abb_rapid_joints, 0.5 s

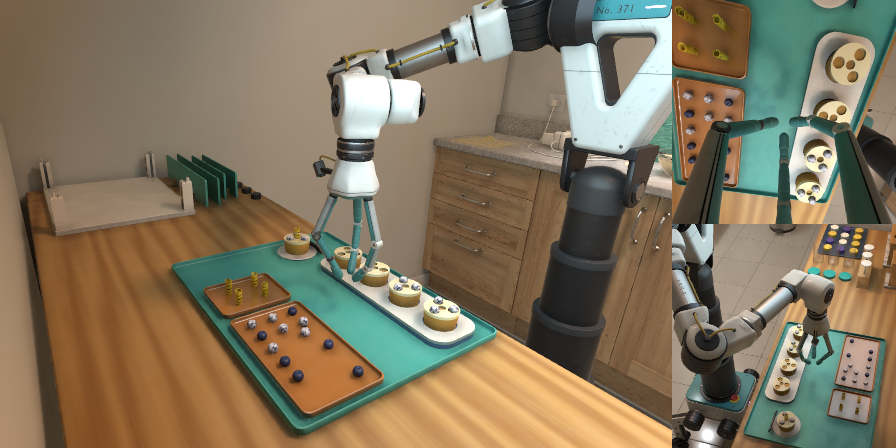R joints 58 49 -78 121 66 -90 -91, 475 -176 66, 0 0 -100, -94 34 0, 19, tips 0 -16 199, 14 8 200, -14 8 200. Torso joints 483. Base. Camera 901 370 414, -55 -76 -35, -82 57 4
MoveAbsJ [58.2,48.8,-77.6,120.7,66.0,-90.3,-90.8], vmax, fine, tool0;
g_MoveTo 19.2;
Set_thumb [0.0,-16.2,199.2];
Set_index [13.6,8.0,199.8];
Set_middle [-13.8,8.0,199.6];
Set_torso [482.8];
Set_base [0.0,0.0,0.0];

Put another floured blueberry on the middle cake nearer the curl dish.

MoveAbsJ [61.6,33.4,-77.3,96.5,66.0,-88.8,-92.9], vmax, fine, tool0;
g_MoveTo 20.4;
Set_thumb [0.0,-16.0,199.8];
Set_index [14.0,8.4,199.9];
Set_middle [-14.2,8.4,199.6];
Set_base [0.0,-0.1,0.0];
